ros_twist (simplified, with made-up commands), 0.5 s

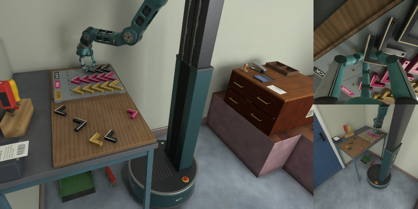R 434 -363 915, 0 0 -100, -48 88 0, 15, tips 0 -14 152, 16 9 152, -13 7 152. Base. Camera 559 945 1487, -37 -75 -55, -91 40 6

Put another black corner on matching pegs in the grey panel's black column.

twist: {linear: {x: 0.000, y: -0.001, z: -0.018}, angular: {x: 0.00, y: 0.00, z: 0.00}}
gripper: {position: 0.000}
thumb: {thumb_x: 0.000, thumb_y: 0.000, thumb_z: 0.000}
index: {index_x: 0.000, index_y: 0.000, index_z: -0.002}
middle: {middle_x: 0.000, middle_y: 0.000, middle_z: 0.000}
cmd_vel: {linear: {x: 0.000, y: 0.000}, angular: {z: 0.000}}
